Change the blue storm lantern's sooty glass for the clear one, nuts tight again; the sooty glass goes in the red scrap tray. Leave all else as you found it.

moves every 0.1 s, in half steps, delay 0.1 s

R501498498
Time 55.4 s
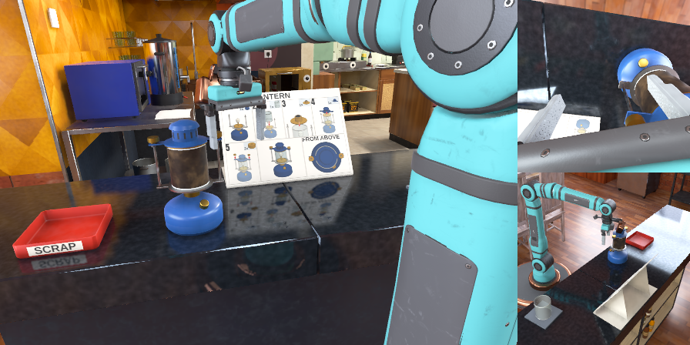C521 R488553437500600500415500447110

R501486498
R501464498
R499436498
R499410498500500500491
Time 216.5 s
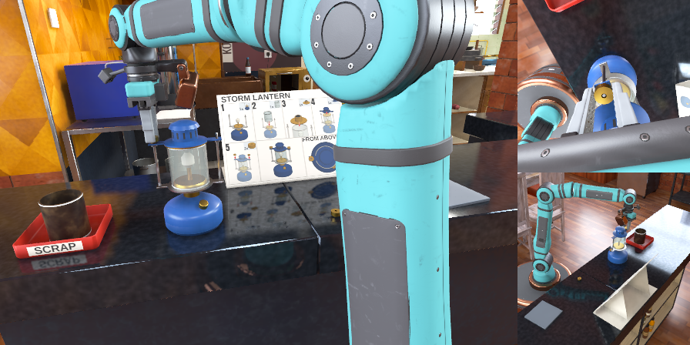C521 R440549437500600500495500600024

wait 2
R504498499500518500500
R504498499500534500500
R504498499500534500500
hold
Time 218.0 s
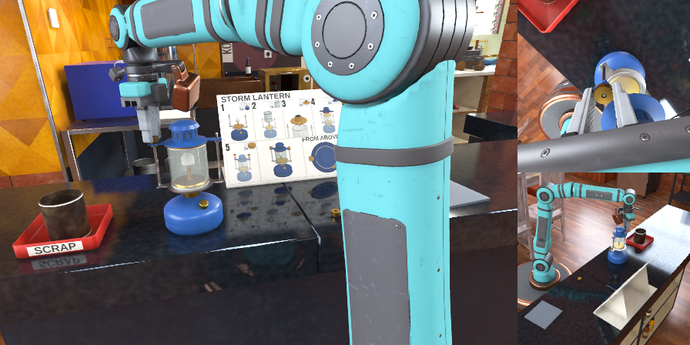C521 R440549437500600500529500596024

hold
R504498499500518500500
R504498499500534500500
R504498499500534500500
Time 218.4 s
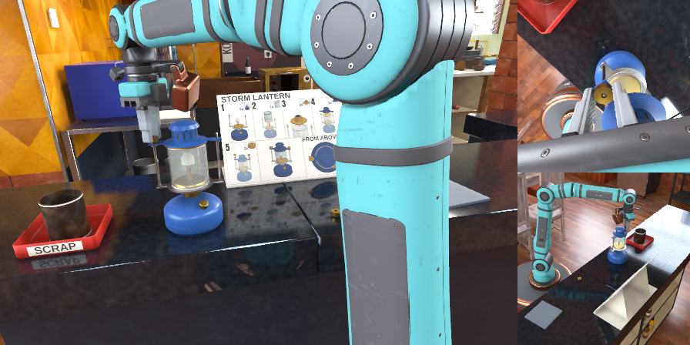C521 R440549437500600500534500594024

hold
hold
hold
hold
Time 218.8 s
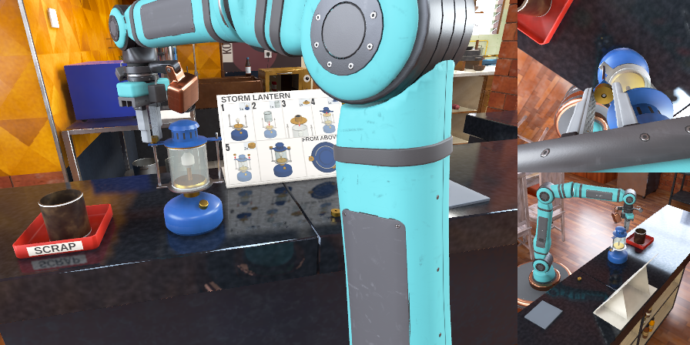C521 R440549437500600500545500589024

R503498497500520500500
R503498497500536500500
R503498497500534500500
hold
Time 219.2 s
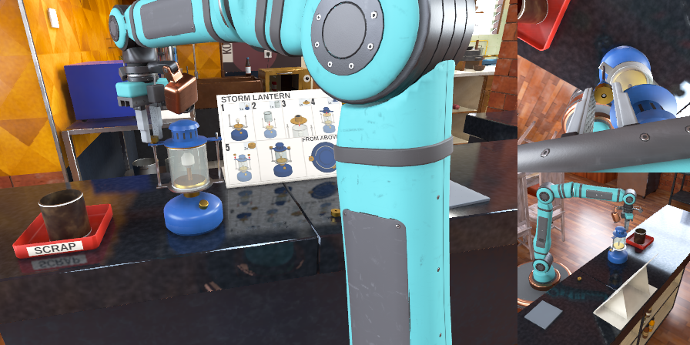C521 R440549437500600500558500581024

hold
hold
hold
R504498499500500500510
hold
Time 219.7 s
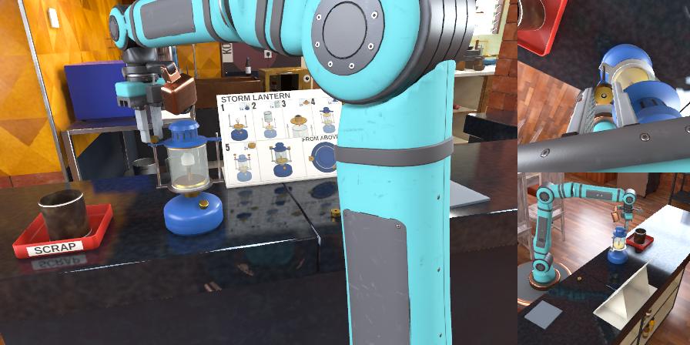C521 R440549437500600500560500580025

hold
hold
R501498498500476500500
R501498498500436500500
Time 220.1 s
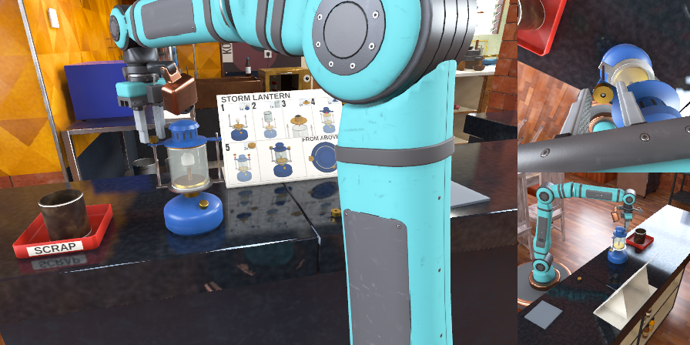C521 R440549437500600500558500581034

R501498498500396500500
R501498498500374500500
R502498499500366500500
R504498499500366500500
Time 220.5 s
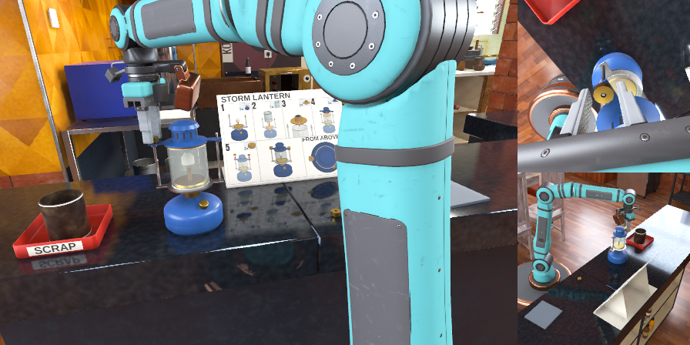C521 R440550436500600500497500600034

R504498499500366500500
R503496497500366500500
R501496498500390500500
R501496498500432500500
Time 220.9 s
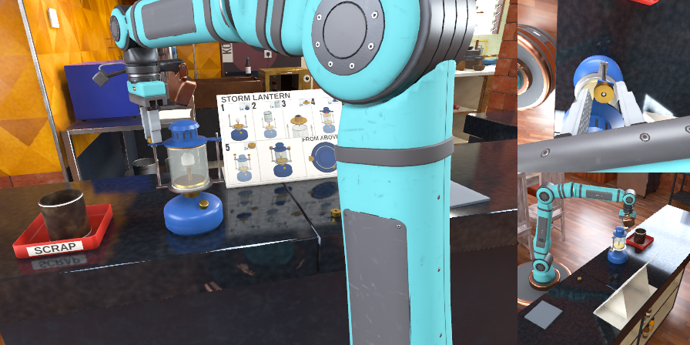C521 R440549436500600500425500566034

hold
hold
R502498499501498502466
hold
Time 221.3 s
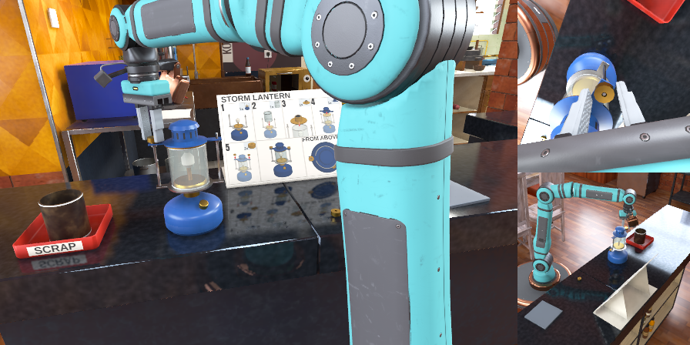C521 R440549436500600500420500560024

R502498499500500500500
hold
R504498499502512499500
R504498499502530499500
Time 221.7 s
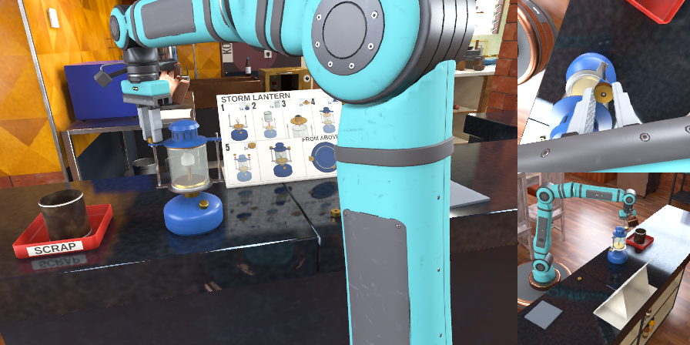C521 R440549436500600500422500562024

R502498499500536500500
R501498498500528500500
hold
hold
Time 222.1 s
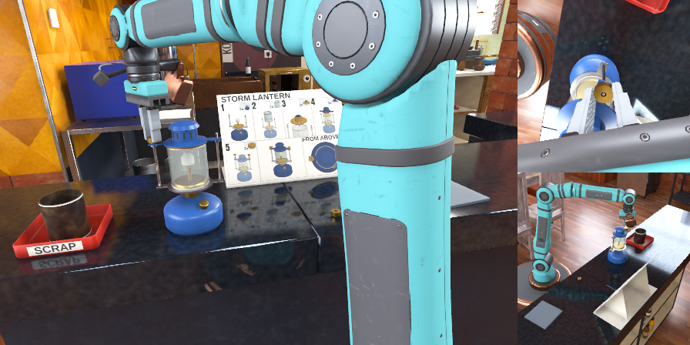C521 R440549436500600500432500573023

hold
R504498499500518500500
R504498499500536500500
R502498499500534500500
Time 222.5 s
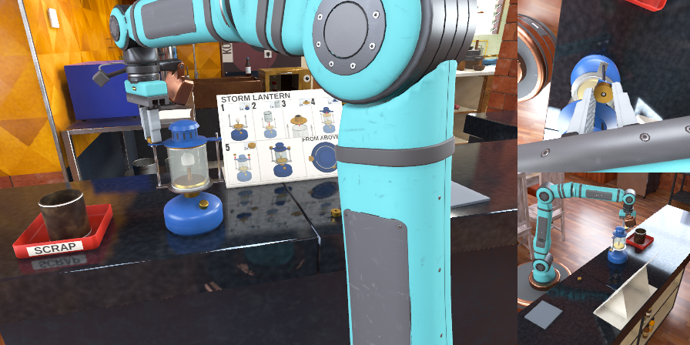C521 R440549436500600500438500579023

hold
R502498499500506500500
hold
hold
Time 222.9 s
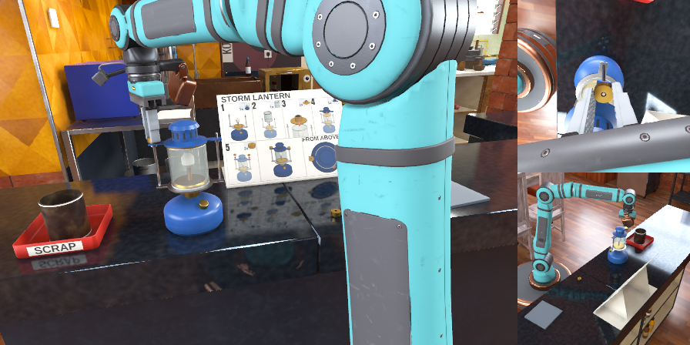C521 R440549436500600500445500584023

R502498499500544500500
R502498499500588500500
R502498499500624500500
R502498499500624500500
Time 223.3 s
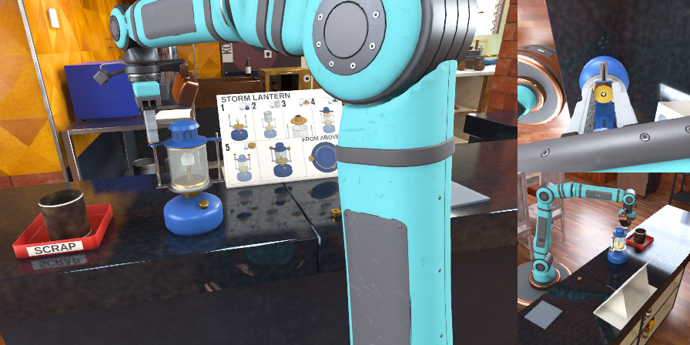C521 R440549436500600500481500598023

R502498499500590500500
R502498499500548500500
hold
hold
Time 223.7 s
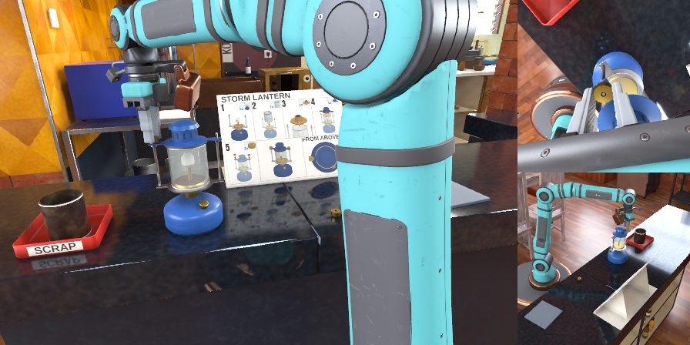C521 R440549436500600500520500598023

hold
R502498499500526500500
R502498499500552500500
R502498499500572500500
R502498499500572500500
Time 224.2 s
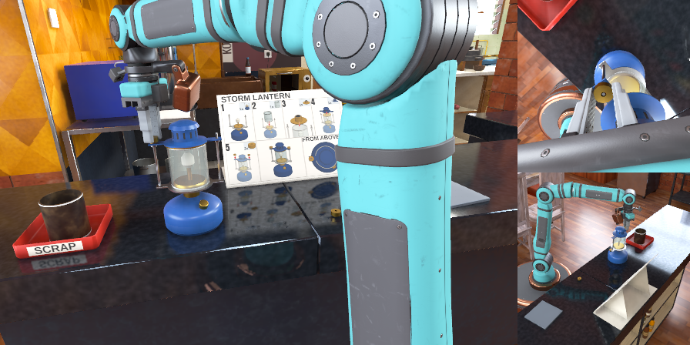C521 R440549436500600500537500593023

R502498499500552500500
hold
hold
R502498499500504500500
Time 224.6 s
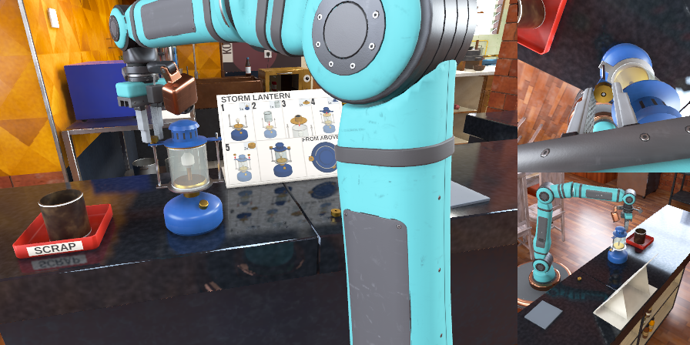C521 R440549436500600500560500580023

hold
hold
R502498499500502500512
hold
hold
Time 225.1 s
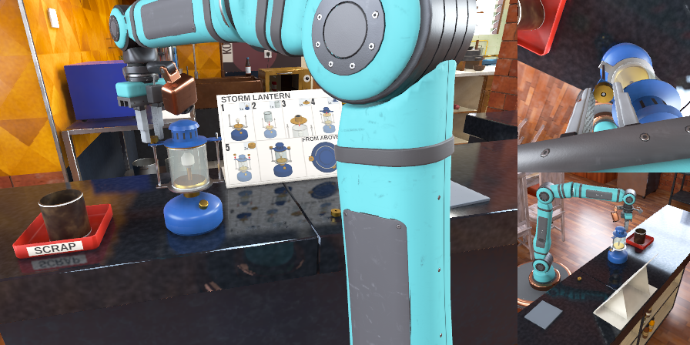C521 R440550436500600500561500579035

hold
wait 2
R503476497500496500500
R503450497500488500500
R512412498500466500500
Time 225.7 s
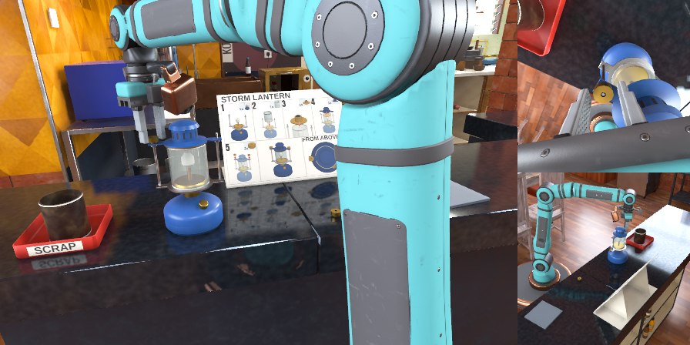C521 R440547436500600500560500580035

R527390500500442500500
R559392503500428500500
R591414504500424500500
R620458504500426500500
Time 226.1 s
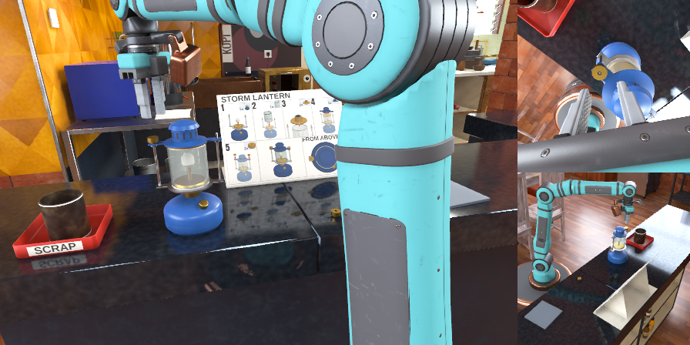C521 R446531437500600500532500595035

R635498506500428500503
R639532505500430500500
R635552506500432500500
R631564507502432499500
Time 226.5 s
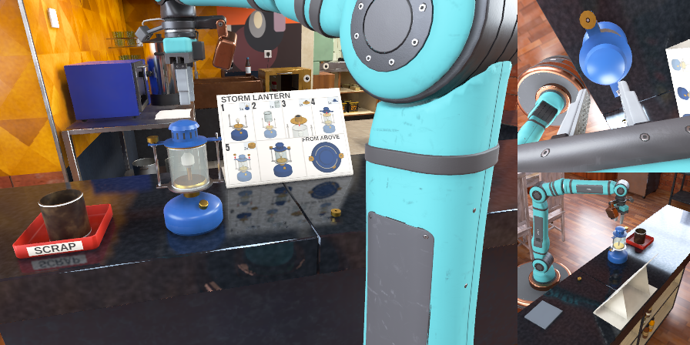C521 R468531438500600499490501600038

R629570506502432499500
R625576505502430499500
R623580505502430499500
R621584506501432498500
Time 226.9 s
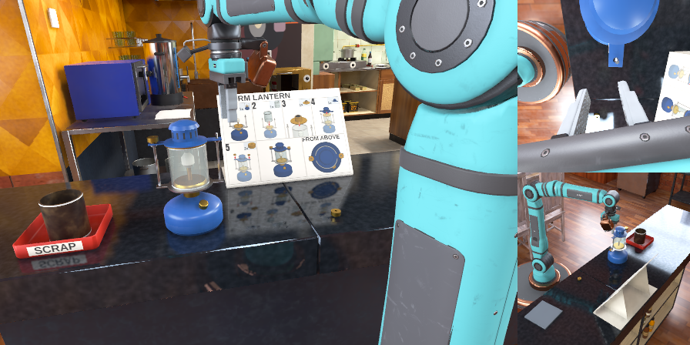C521 R489543439499600500452500588038

R621586506501432498500
R620586504501432498500
R618588505500432500500
R616588505500434500500
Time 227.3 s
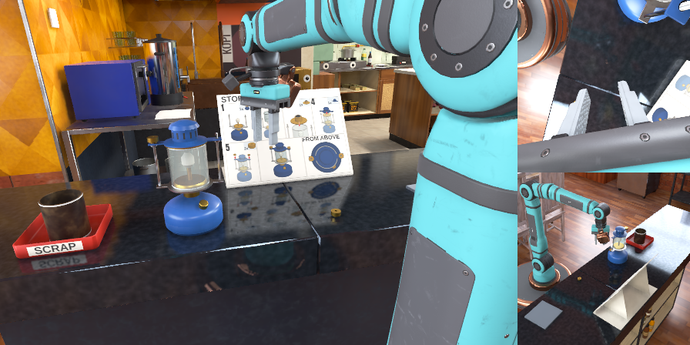C521 R509558440500600500421500562038

R614590504502434499500
R614590504502434499500
R614590504501432498500
R612590504501434498500
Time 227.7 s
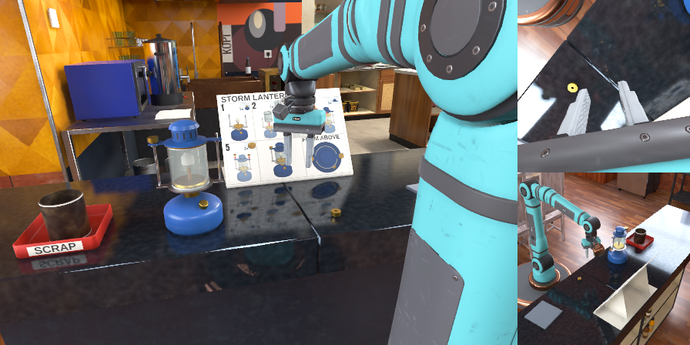C521 R528573441499600500404499527038

R603586503501438498500
R584568502502450499500
R561548501500462500500
R535526500
